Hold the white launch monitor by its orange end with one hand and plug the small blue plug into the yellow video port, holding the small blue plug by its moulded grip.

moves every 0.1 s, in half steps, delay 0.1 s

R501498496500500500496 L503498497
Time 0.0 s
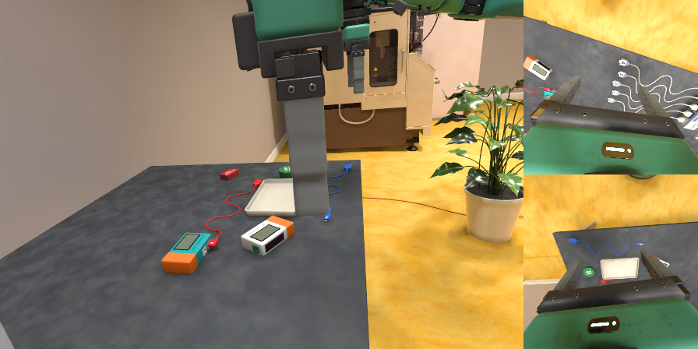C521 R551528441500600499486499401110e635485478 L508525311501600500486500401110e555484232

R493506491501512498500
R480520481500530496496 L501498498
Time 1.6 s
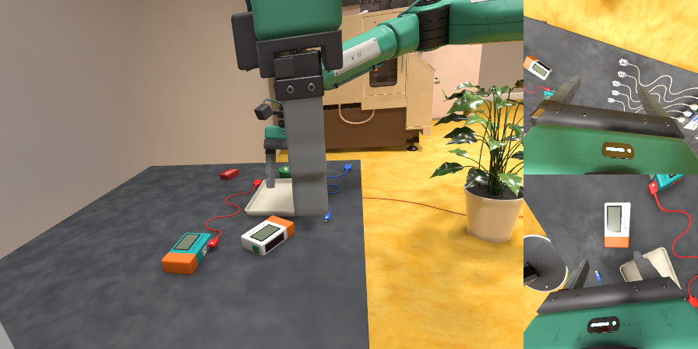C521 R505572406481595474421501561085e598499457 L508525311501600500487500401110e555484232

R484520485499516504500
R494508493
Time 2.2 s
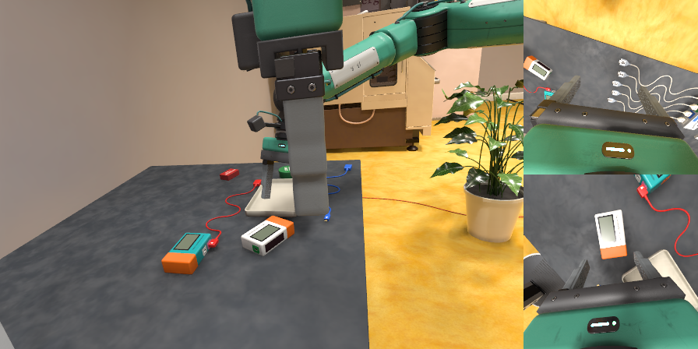C521 R502575404477594474425500566085e596500456 L508526311501600500487500401110e555484232

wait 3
R505496498
R505494498
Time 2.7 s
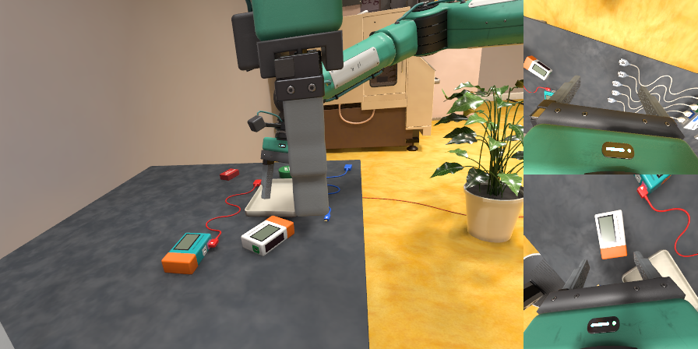C521 R502575404477594474425500566085e596500456 L508526311501600500487500401110e555484232

hold
hold
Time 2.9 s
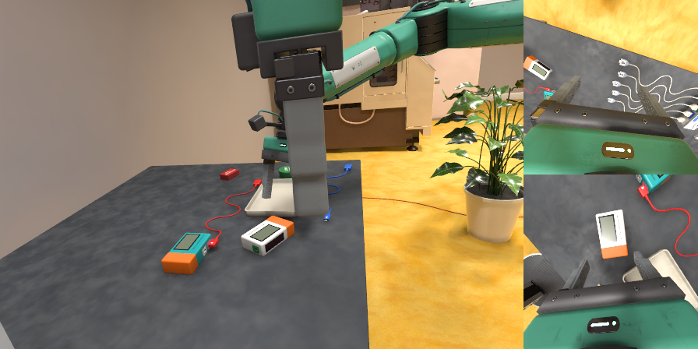C521 R503575404477594474425500566085e596500456 L508525311501600500487500401110e555484232

R500502500
R499518504500502500500
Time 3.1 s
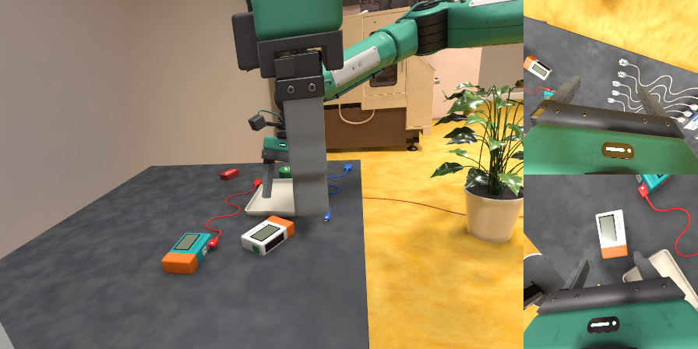C521 R502575404477594474425500566085e596500456 L508525311501600500487500401110e555484232

R496534505
R492548499500502500500
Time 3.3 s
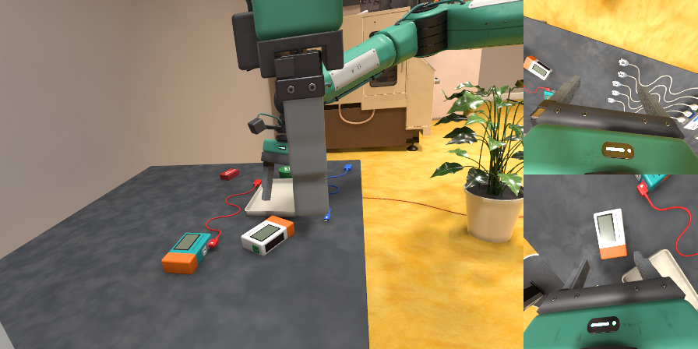C521 R502579405477594474426500567085e596502455 L508525311501600500487500401110e555484232

R490550494
R491544490
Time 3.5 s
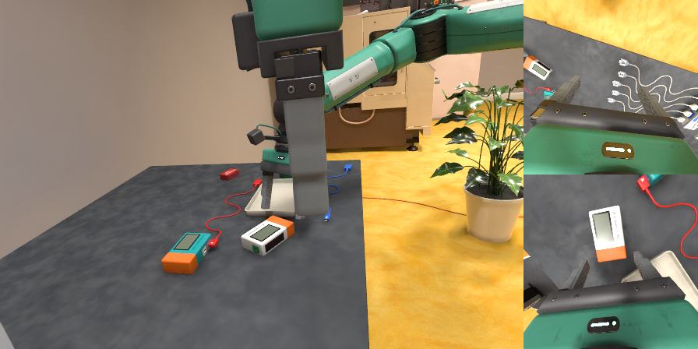C521 R501585404477594474426501567085e594505454 L508526311501600500487500401110e555484232

R495530491
R499518493
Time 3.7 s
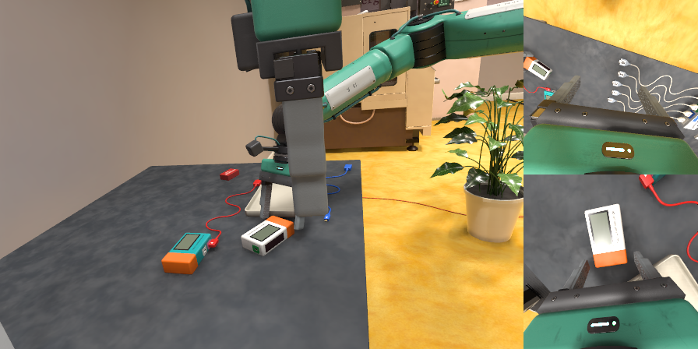C521 R500589403477594474426501567085e593507452 L508526311501600500486500401110e555484232

R499508497
hold
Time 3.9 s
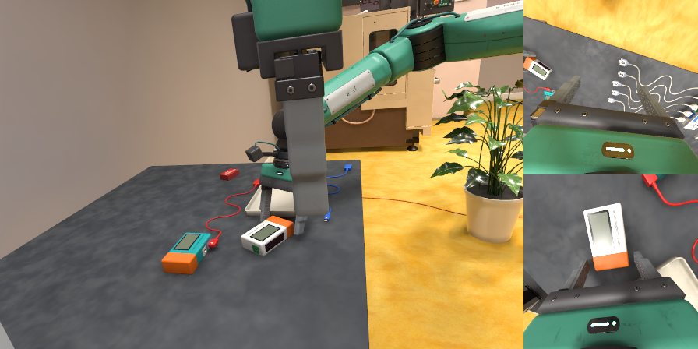C521 R499590403477594474426500567085e593508452 L508525311501600500486500401110e555484232

hold
hold
R503498499500500500460
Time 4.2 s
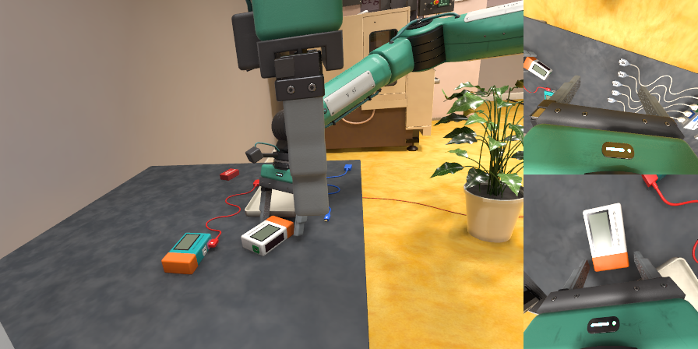C521 R499590403477594475426500567085e593508452 L508525311501600500486500401110e555484232

R503498499500500500460
R503498499500500500460
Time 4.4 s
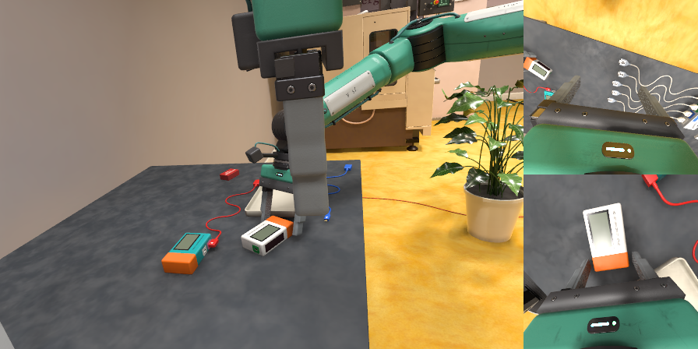C521 R499590403477594474426500567060e593508452 L508525311501600500487500401110e555484232

R503496499500500500460
R503496499500500500490
R501498498500500500490
R503496499502502501490
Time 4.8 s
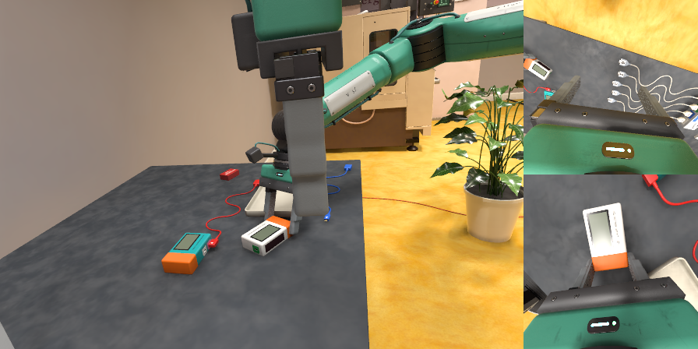C521 R499590403477594474426500567060e592508452 L508526311501600500487500401110e555484232

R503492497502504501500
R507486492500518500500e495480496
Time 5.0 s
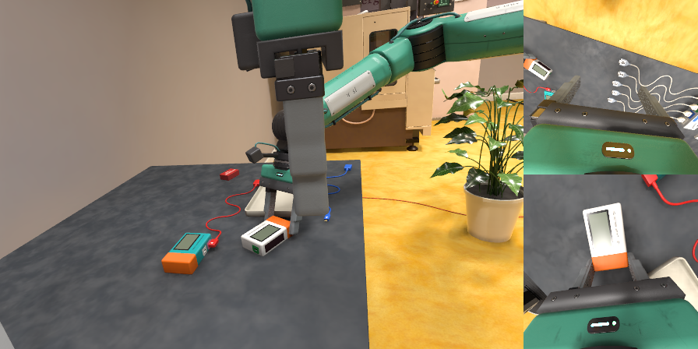C521 R500590403477594476427500569060e593507452 L508526311501600500487500401110e555484232

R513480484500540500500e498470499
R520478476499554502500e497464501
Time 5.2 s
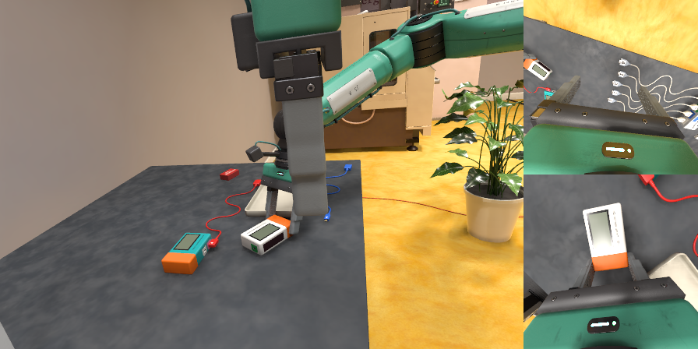C521 R500588401474594479437500578060e593503452 L508525311501600500486500401110e555484232

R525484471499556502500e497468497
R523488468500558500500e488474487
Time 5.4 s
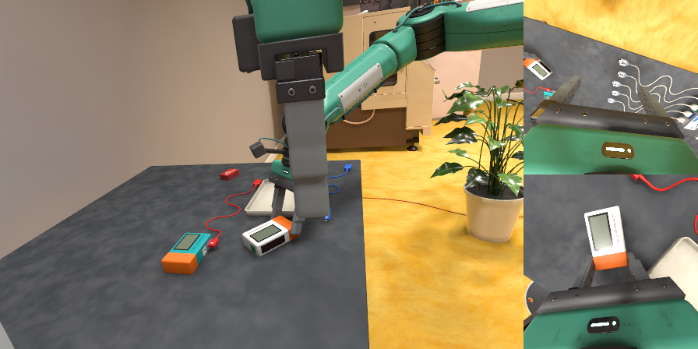C521 R503586398469594484455500589061e593500452 L508525311501600500487500401110e555484232

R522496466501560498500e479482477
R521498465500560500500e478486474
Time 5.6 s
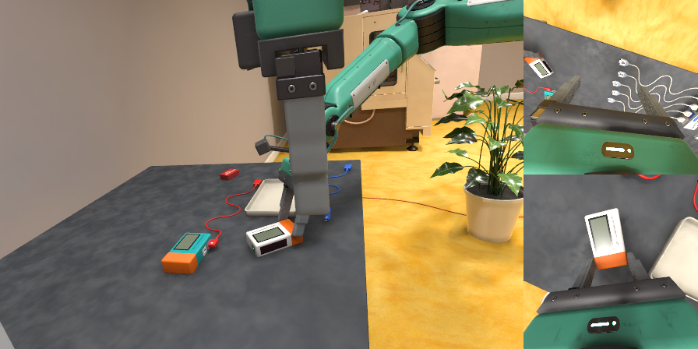C521 R505586395467594492476500597059e591497450 L508525311501600500487500401110e555484232

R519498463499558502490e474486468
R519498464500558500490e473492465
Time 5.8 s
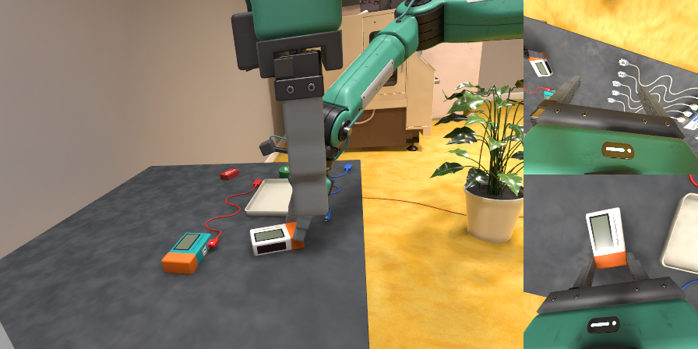C521 R507586391466594499497500600059e589495447 L508526311501600500487500401110e555484232

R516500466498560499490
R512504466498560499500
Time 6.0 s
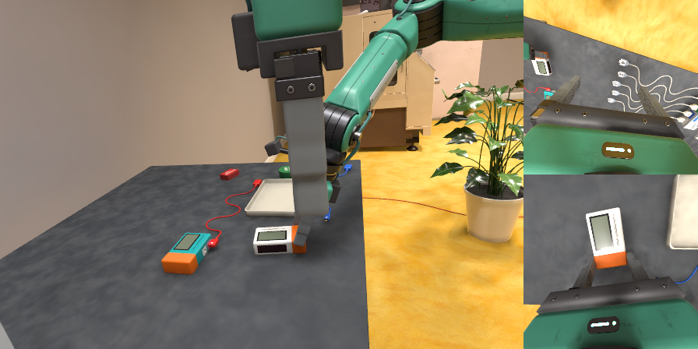C521 R509586388467594507519500598059e586495444 L508525311501600500486500401110e555484232

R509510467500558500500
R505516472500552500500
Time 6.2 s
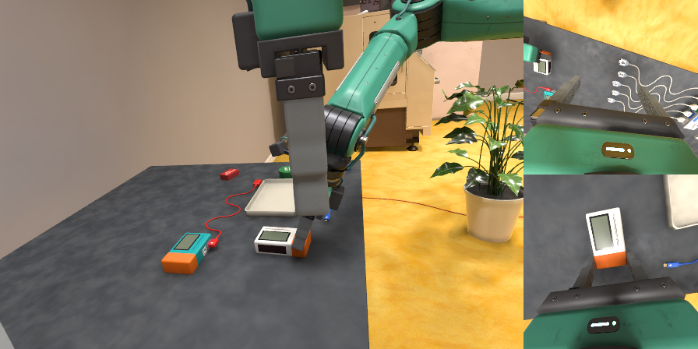C521 R509586385469594515540499592059e582495439 L508525311501600500486500401110e555484232

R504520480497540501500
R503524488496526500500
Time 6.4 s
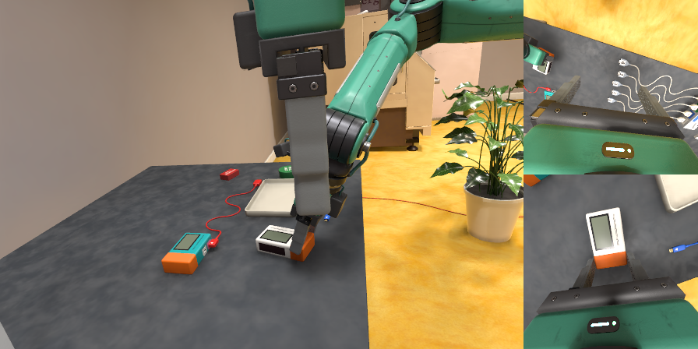C521 R509586383471594520554499584059e580496435 L509525311501600500486500401110e555484232

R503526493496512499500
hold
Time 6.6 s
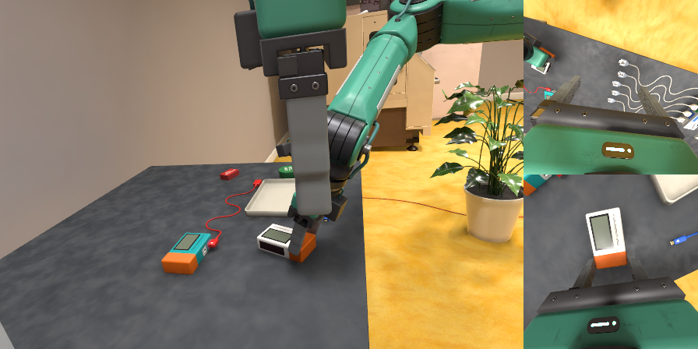C521 R509586382472593522558499581059e580497434 L509525311501600500487500401110e555484232

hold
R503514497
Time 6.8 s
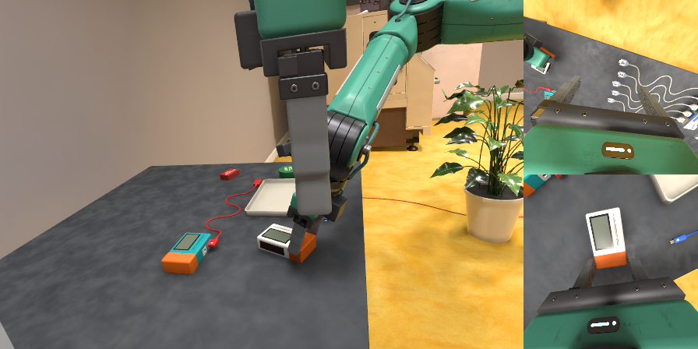C521 R509586382472593522559499581059e579497434 L509525311501600500487500401110e555484232

R503502497496500499525
R503500497e500500500
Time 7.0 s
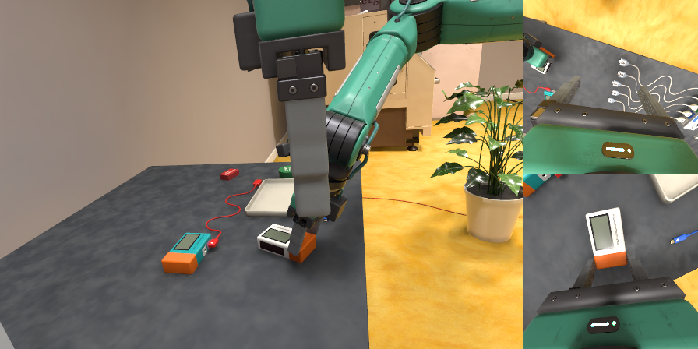C521 R509587382472594521559499581070e580497434 L508526311501600500487500401110e555484232

Re499494497
R503494499
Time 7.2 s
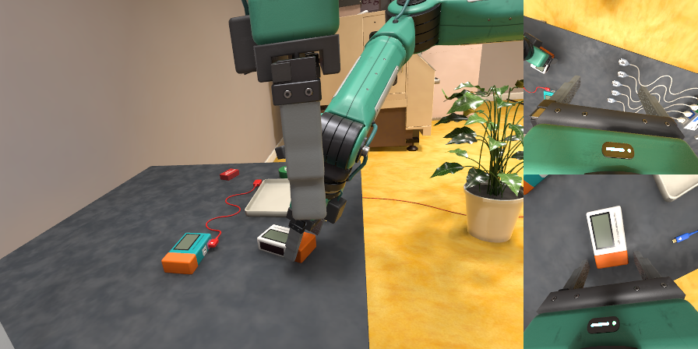C521 R509587382472594521559499581084e579496434 L508526311501600500487500401110e555484232

hold
L503498499
